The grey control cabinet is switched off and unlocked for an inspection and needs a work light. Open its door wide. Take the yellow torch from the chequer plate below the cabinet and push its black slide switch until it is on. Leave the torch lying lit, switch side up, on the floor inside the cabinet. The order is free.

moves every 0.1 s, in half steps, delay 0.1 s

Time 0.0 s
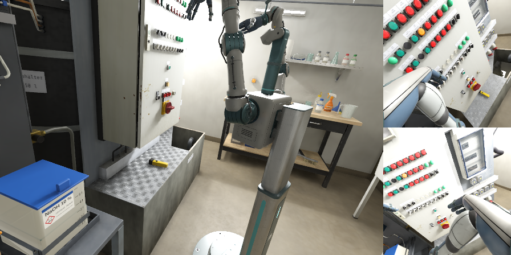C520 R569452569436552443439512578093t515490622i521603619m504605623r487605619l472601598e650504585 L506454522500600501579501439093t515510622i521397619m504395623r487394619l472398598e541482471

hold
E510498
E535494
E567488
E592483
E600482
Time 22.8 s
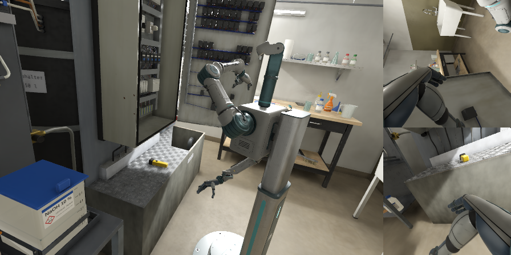C520 R550725535467558425411506545093t515490622i521603619m504605623r487605619l472602598e648636556 L595543604493571571400500490093t515510622i521396619m504394622r488395619l472398598e524521503

R500540500e501540502 L500540500e500542500
R500542500e500540500 L500540500e500540500
R500538500e503540501 L500538500e500538500
R500528500e509536507 L500528500e503538501
R500514500e509522507 L500514500e503524501
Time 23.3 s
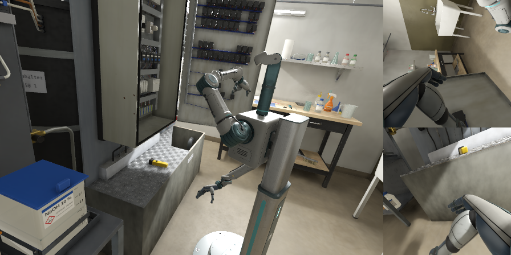C520 R550735535467558425411506545093t515490622i521603619m504605623r487605619l472602598e649647557 L595553604493571571400500490093t515510622i521396619m504394622r488395619l472398598e524533503

hold
hold
hold
hold
hold
hold
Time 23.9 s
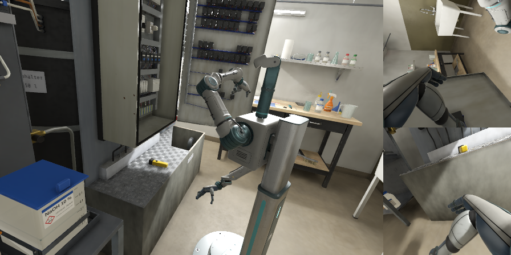C520 R550736535467558425411506545093t515490622i521603619m504605623r487605619l472602598e649648557 L595554604493571570400500490093t515510622i521396619m504394622r488395619l472398598e524533503

L500500500i501500500r500510503l500503502
Li502500500m501501500r500538500l501519506
Lm502501500r502563480l505547501
Lr503559463l509561479
Li501500500r503532465l508547470
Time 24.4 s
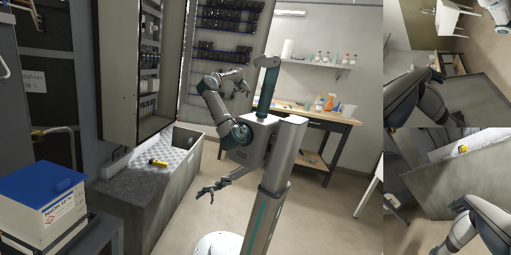C520 R550736535467558425411506545093t515490622i521603619m504605623r487605619l472602598e649648557 L595554604493571570400500490093t515510622i523396619m506395622r489457604l476445600e524533503

Lr502511476l505522473
Lr501502490l503506486
Lr501502493l501501495
Rt509505502i500504498m500501500 Lr500501497l501501497
Rt537526501i501512495m500511497r500505498l500501499 Lr500501498
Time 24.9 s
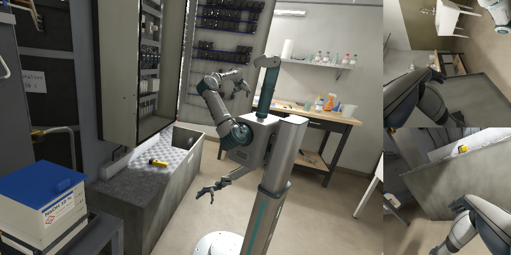C520 R550736535467558425411506545093t517491622i521604619m504605623r487605619l472602598e649648557 L595554604493571571400500490093t515510622i524396619m506395622r491468579l481467572e524533503

Rt557556487i503525485m500527489r498516492l497504497
Rt549580467i505530478m500534482r497525484l493511492 Ll501500499
Rt510586454m501530480r496525481l490516485
Rt486561464m501516488r497520481l492512488
Rt484528483m500509491
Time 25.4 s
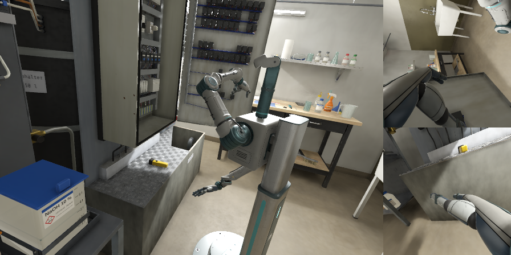C520 R550736535467558425411506545034t571592580i526637596m505645602r484636599l462617585e649648557 L595554604493571571400500490093t515510622i524396619m506395622r491468579l482468571e524533503

Rt489508498i501499501m500501499r499505494
Rt493496508i502493507m500473519r500490510l500497503
Rt487490514i502483514m500418520r502449526l503474517
Rt480484515i502481514m501396489r507404505l512434514
Rt475486510i501485510m501415460r508404471l518420487
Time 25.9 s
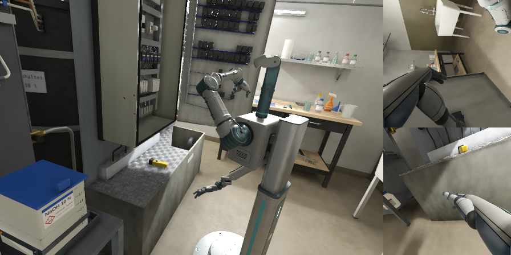C520 R550736535467558425411506545000t554587591i529623608m504571621r481588619l466590601e649648557 L595554604493571571400500490093t515510622i524396619m506395622r491468579l482468571e524533503

Rt478493504i501492505m501458455r511439451l515440467
Rt486494500r505479468l510474468
Rt494495496i500494503m500497489r500496489l506494483
Rt502492497r500498493l502498493 Lt500497500i500502501m500504501
R500498506503502501500t501496499m500500498r499500496l501499496 L486516497500496500500t500495500i500505502m500507501
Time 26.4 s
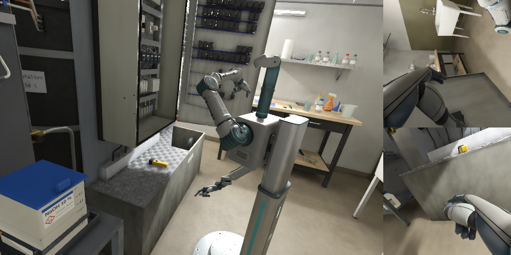C520 R550736535467558425411506545000t533581594i529611615m505529575r492527573l481529567e649648557 L595554604493571571400500490093t515510622i524397619m506396623r491468579l482468571e524533503

R501496517505504502500t500497500r499499497 L466540492500488500500t500495500
R500496526506506504500r500500498 L449560487499482498500t500496500i500504501m500504500
R501496528507506506500 L439574484499478498500t500496500i500504501m500503500
R500494532509508505500 L435580484500478500500t500495501i500502501r500501499
R501492539511508506500 L433582485498478501500t500499500i500497499m501500500r500500499
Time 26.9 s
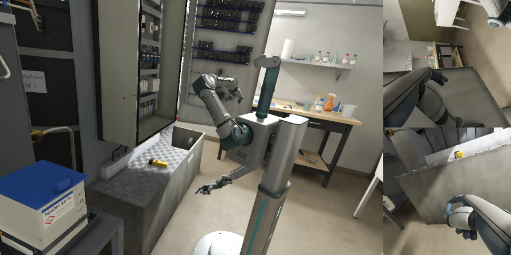C520 R550734542460561431413500550000t533578594i529610615m505529574r492526569l481528564e652648556 L581570601482571569403501474084t515502622i524403621m506403623r491468578l482468571e518530492

R501492543511508506500e511496500 L432584483498476501500i500498500
R499490544511508506500e509496505 L433584485500476500500t500490500i500503501m500505500r500501498l501500499
R498488546513508505500e509496507 L433584485500476500500t500499500i500501500m499500500r500501500l501500500
R498490546515508505500e509494507 L433584485498476501500t500491500i500505501m500505500r500501498l501500499
R494488544516506506500e505494507 L435582484498476501500t500504499i500501500m500498499r500500501l500500501
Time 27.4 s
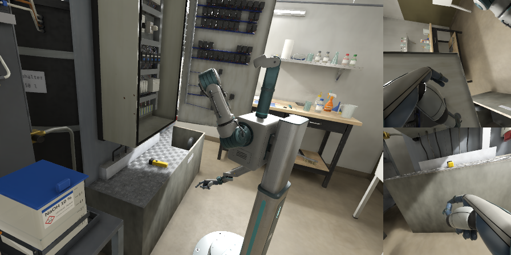C520 R550732555452566442418489556000t533578594i529610615m505529574r492526569l481528564e655646557 L562594596468571562412501453077t515497623i524404621m506405623r492469578l482468570e528520484

R492484544516504506500e504494509 L430584484498476501500
R492482542515504505500e503494512 L429580486500476500500m500497500e608488535
R487482542515502505500e502496510 L427580487500474500500t500503500e569508545
R484480539516500506500e497498508 L429580486501474502500r500500499e531520548
R480478536516500506500e497498508 L433582485501476502500e506526550
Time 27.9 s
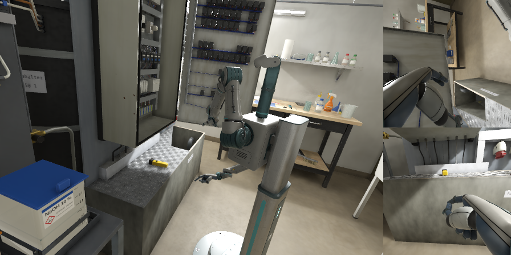C520 R546727567447571454420476555000t533578594i529610615m505529574r492526569l481528564e655645560 L542616592454571553425501434082t515501622i524405621m506403623r492469578l482468570e550518494

R477478533517498504500e493498509 L433582485500476500500e489532552
R474476530517496504500 L433582485498478501500e471538551
R470474528515496505500 L433584485498478501500e457544548
R470474521515494505500 L433584485500476500500e446550542
R468472518515492505500 L433582485500476500500e435556536
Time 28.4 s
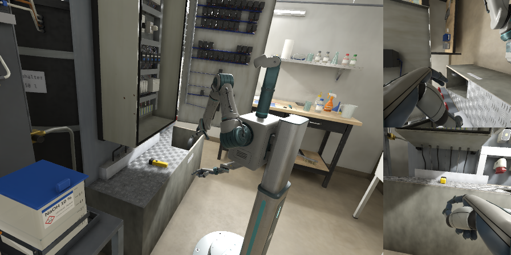C520 R539720575446575463419465547000t533578594i529610615m505529574r492526569l481528564e652645563 L522640587444572541442501419082t515501622i524405621m506403623r492469578l482468570e540529507

R466472516514492503500 L434582486500476500500e428560530
R463472515512492504500 L431582485500476500500e439566530
R462474512512490504500 L431582485500476500500e445570525
R463474509514490503500 L432582487500476500500e448572520
R464474508513490501500 L431582490500478500500e462574522
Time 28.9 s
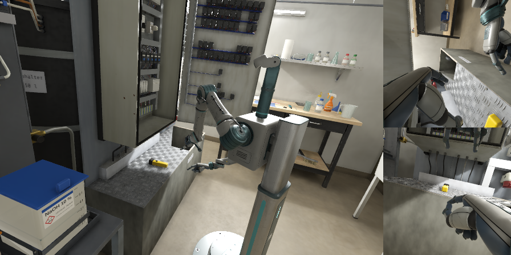C520 R530713579446578468417457536000t533578594i529610615m505529574r492526569l481528564e648643568 L505660583437572528460501408082t515501622i524405621m506403623r492469578l482468570e526543513

R467476505512492502500 L428580493500482500500e466574518
R471478503509492501500 L428576498500484500500e468574511
R473480503509492501500 L425572501500488500500e467576505
R476484504509494501500 L428564508500492500500e469572498
R479486502506496500500 L437552511e472566494
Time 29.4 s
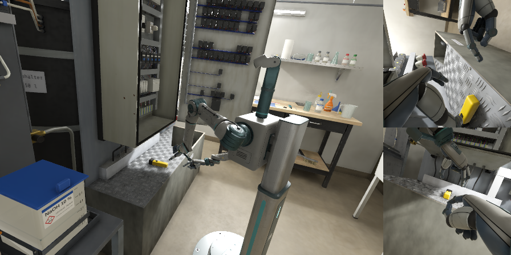C520 R521707581448581473415453524000t533578594i529610615m505529574r492526569l481528564e641640576 L482683582433572517475500403082t515501622i524405621m506403623r492469578l482468570e514569517

R484488502506496500500 L452538509501498502500e479548491
R490494502 L473520507
L489506505500500500500
hold
hold
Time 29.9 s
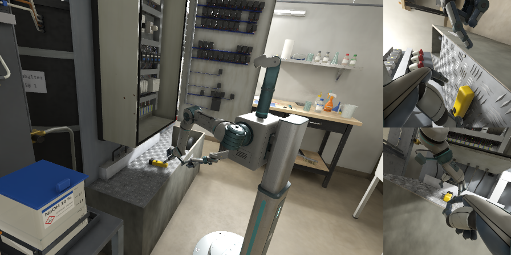C520 R518705581449582474414453522000t533578594i529610615m505529574r492526569l481528564e639639577 L475689583433572517476500403082t515501622i524405621m506403623r492469578l482468570e511576515

hold
hold
L484512504500496500500t500492500i500517502m500508500
L467526509500494500500t500488500i500521502m500512500
R500500500 L468538507500496500500t500489500m500511500
L476544504t500491500i500509500m500512500
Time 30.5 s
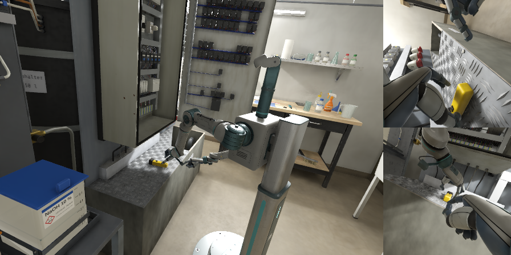C520 R519705581449582474414453522000t533578594i529610615m505529574r492526569l481528564e639639577 L470694584432572514479500402057t515491622i524423623m506414623r492469578l482468570e510582515

L484542504t500494500i500511500m500512500
L488532503t500494500i500514499m500512500
L494516500t500493500i500509500m500513500
L498504501t500491500i500503500m500513500
Lt500499500m500505500
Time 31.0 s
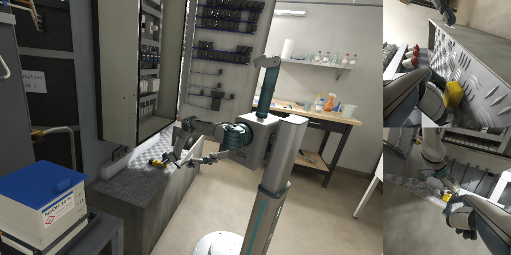C520 R519705581449582474414453522000t533578594i529610615m505529574r492526569l481528564e639639577 L467701585432572514479500402033t515482622i524436623m506433623r492469578l482468570e510591514

Lt501492498i499508499m500502498r500500498l501500499
Lt502480494i498515496m499507495r500501496l502501497
Lt503470490i497518495m499512494r500501496l502501496
Lr500501496l502501496
Lt503468489i496522493m500514495r500501496l502501496
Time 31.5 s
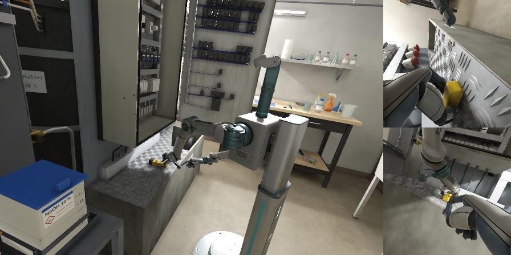C520 R519705581449582474414453522000t533578594i529610615m505529574r492526569l481528564e639639577 L467701585432572515479500402028t515480622i524437623m506436621r492470575l483469566e510591514

L500500500r500501496l501501496
Lt504467488r500501496l501501496
Li498519493m499512495r500501496l501500497
Li498519494r500501496l501500498
L500496500t505465487r500501496l500499498
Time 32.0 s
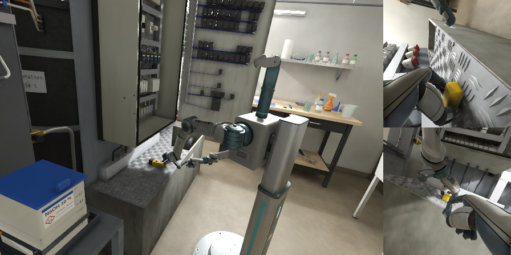C520 R519705581449582474414453522000t533578594i529610615m505529574r492526569l481528564e639639577 L467701585432572515479500402028t514481622i523438623m506437622r492471569l484470560e510591514

L500480500
R501500502 L501466497500504500500t504466488r500500496l500499499
R500498511501500502500 L503462492500514500500l500499498
R498496520503502503500 L507468486500524500500
R496494528503502503500 L510482483500532500500r500500497
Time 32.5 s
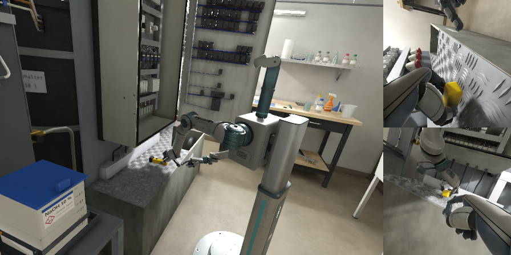C520 R518705583447581475415452522000t533578594i529610615m505529574r492526569l481528564e639639577 L468693584434572521469500405028t514481622i522439623m506438622r492472565l483469557e506583511

R496492532502502506500 L512494482502536499500
R495486535505502507500 L512500482502536499500e457512449
R493484535507500506500 L509500481500538500500
R483478533508498508500 L508500482500536500500
R476474525509494507500 L509500481500536500500
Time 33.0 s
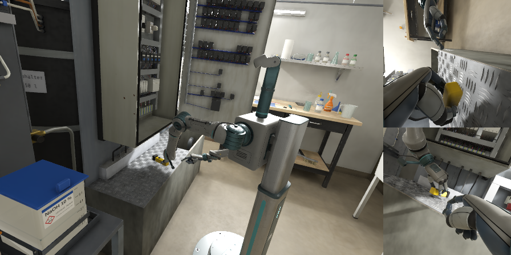C520 R516701593443579479418446519000t533578594i529610615m505529574r492526569l481528564e637640577 L471692579445572542439500421028t514481622i522439623m506438622r492472564l483469556e497583499

R473476507510490502500 L509500479500538500500
R471478493510488498500 L509500481499536498500
R469484483508488494500 L509502481499536498500
R470486480510490492500 L509502481500536500500
R471486477511492489500 L509500481500536500500
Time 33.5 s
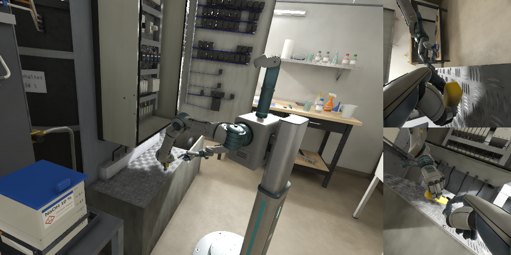C520 R508695591447582481416447506000t533578594i529610615m505529574r492526569l481528564e630635583 L475693575463572559416500446028t514481622i522439623m506438622r492472564l483469556e497584500

R472486479511494489500 L508500484500536500500
R472486484511496491500 L508500484500536500500
R471486488512498493500 L508504484500536500500
R472482490513500495500 L507518486502532499500
R475482493511504495500 L506530489502524499500
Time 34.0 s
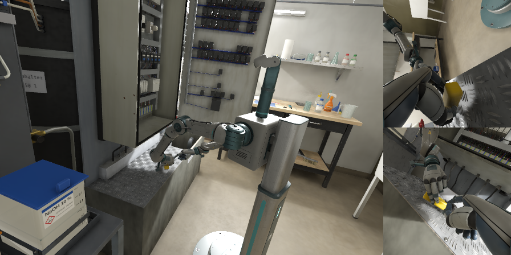C520 R500692587454588489412453497000t533578594i529610615m505529574r492526569l481528564e621624592 L478694571484572568403500477028t514481622i522439623m506438622r492472564l483469556e499591502

R479482496510504498500 L503534492500514500500
R481484497510502498500 L501530497
R484486498508502499500 L501518502
R487486499506504500500
L500500500
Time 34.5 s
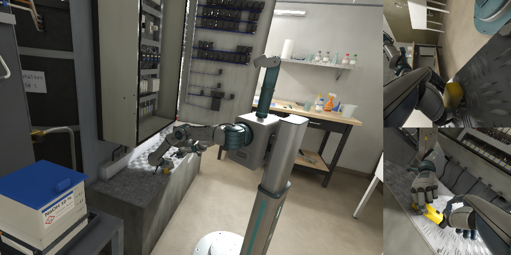C520 R495687586455589498411455497000t533578594i529610615m505529574r492526569l481528564e613614596 L478701570489572568401500483028t514481622i522439623m506438622r492472564l483469556e501599502

hold
hold
hold
R492516490
R483532481
R478542474
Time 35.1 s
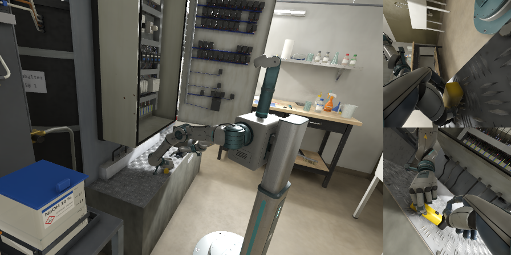C520 R494690585455589498411455497000t533578594i529610615m505529574r492526569l481528564e611617594 L478701570488572568401500483028t514481622i522439623m506438622r492472564l483469556e501599502

R479544476501500502500
R484548483
R492548492
R497542497
R501534502
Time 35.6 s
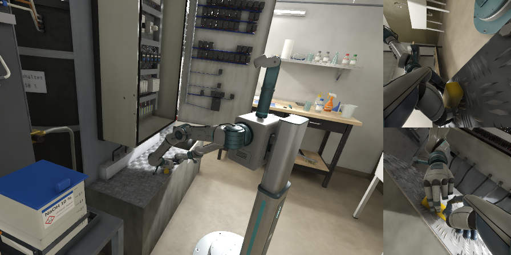C520 R490702580455589498411455497000t533578594i529610615m505529574r492526569l481528564e609632581 L478701570488572568401500483028t514481622i522439623m506438622r492472564l483469556e501599502

R500518506
R503510512i499499501 Lt503466487i499519494m500511496r499499499
R497508514
R496506517
R498504516i497495503 Li496516494
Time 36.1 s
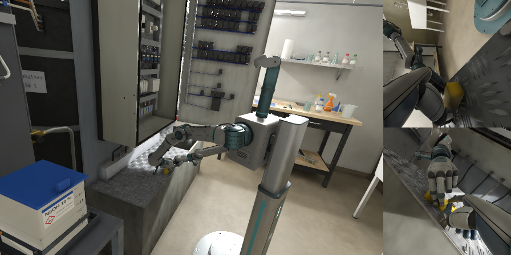C520 R489705582454589498411454496000t533578594i531616613m505529574r492526569l481528564e609636576 L478701570488572569401500483028t514482622i526440622m506438622r492471564l483469556e501600502

R499504518i497494503
R497504519i495493504 Lt504466488i496515495m499510496
R498504520i495492504
R498504522i494492504 Lt505465487i497516494
R497506525i493491504
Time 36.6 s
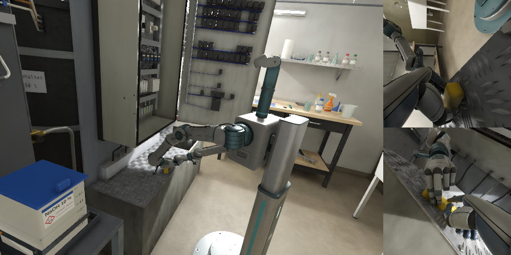C520 R489705585454589498412454495000t533578594i534616613m505529574r492526569l481528564e608636575 L478701570489572569401501483028t514482622i524440622m506438622r492471564l483469556e501600502

R496506521i493491504
R497506523i491490505
R498506520i489489505 Lt505465487i496518494m500511494
Ri488488505
Ri487488505
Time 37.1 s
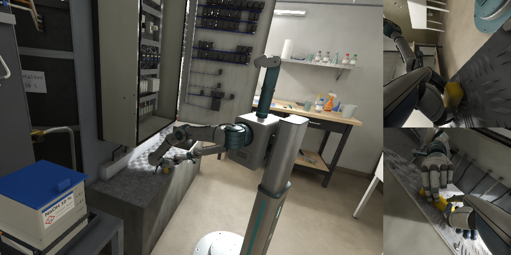C520 R488705587453588498412453494000t533578594i535614613m505529574r492526569l481528564e607637574 L478700571489571569401500483028t514481622i525439622m506437622r492471564l483469556e501600502

Ri486486505
R502506514
R504492505i486486505
R511478495i488487505
R530460498i489487504
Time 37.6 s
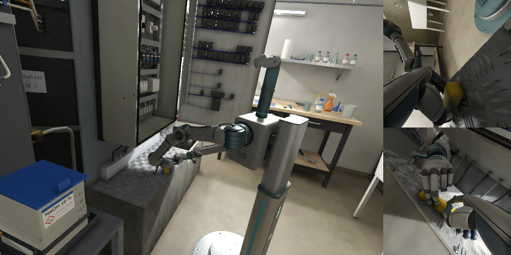C520 R489702586454589498411454495000t533578594i527605618m505529574r492526569l481528564e609634579 L479700571489572569401501483028t511480621i525438623m506435622r492471564l483469556e501600502

R551452509 L498500490t509467488i495519494m499515494
R573466515i500503499 L506486493500496500500
R580484516i505509498 L517472493500494500500i496521493m499514495e482444492
R583490517i506510497 L527456491501492502500
R578492515i506508497 L535444490501490502500m500511495
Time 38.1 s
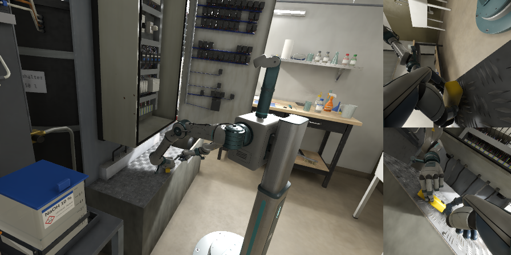C520 R508694589454589499411454497000t533578594i525606618m505529574r492526569l481528564e626621595 L482695568485572568402500479028t517481622i524438623m506438622r492471564l483469556e498589500

R564494512 L538428488500484500500
R548496510 L540416486499478498500
R525498507i501501500 L533408486499472498500
R507500501 L528404488500468500500
L522404491500466500500e502410438
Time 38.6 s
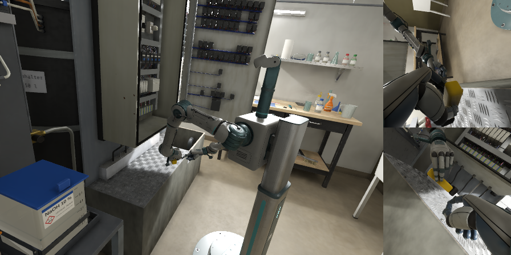C520 R518693592454589499411454497000t533578594i529611616m505529574r492526569l481528564e637621594 L490672565470572563410500457028t517481622i525438623m506437622r492471564l483469556e496560491

L518404490499466498500
L517406493499466498500
L517406493500464500500t502466488
L515408494500464500500
L512406493500462500500
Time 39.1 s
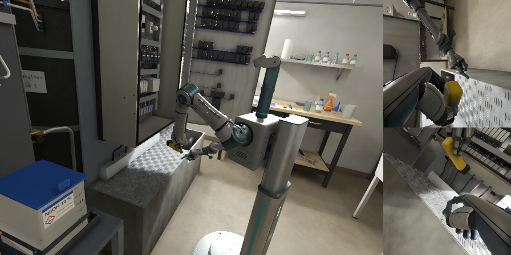C520 R518693592455589499411455497000t533578594i529611616m505529574r492526569l481528564e637621595 L494649563453572551427500432028t516481622i525438623m506437622r492471564l483469556e500542479

L512406493500462500500
L510406494500462500500
L507408495500462500500
L503412497501464502500
L494420500501466502500
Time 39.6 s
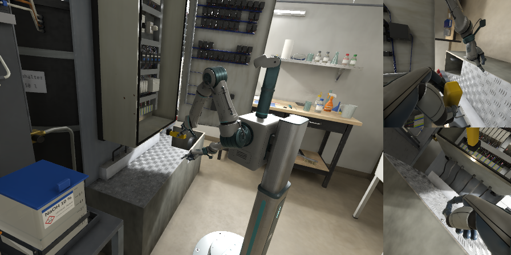C520 R518693592455589499411454497000t533578594i529611616m505529574r492526569l481528564e637621595 L496621560437572529458500409028t515480622i525438623m506437622r492471564l483469556e535515478

L483432505500466500500e577476492
L462446514500468500500e542490502
L435458521500468500500e530502526
L414476527500470500500e512514549
L405496533501476502500e483524559
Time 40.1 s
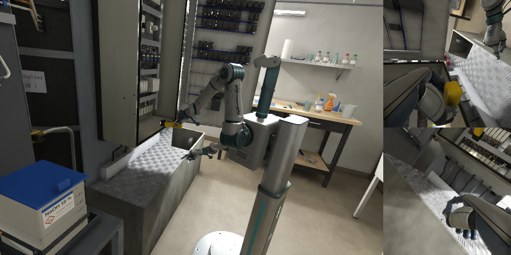C520 R518693592454589499411454497000t533578594i529611616m505529574r492526569l481528564e637621595 L483607563432573509487500401028t515480622i525438623m506437622r492471564l483469556e547514482

L399510533501482502500
L396518532501484502500t505467488m499513494
L400520531501486502500
L401520533499486503500
L405524531501486502500
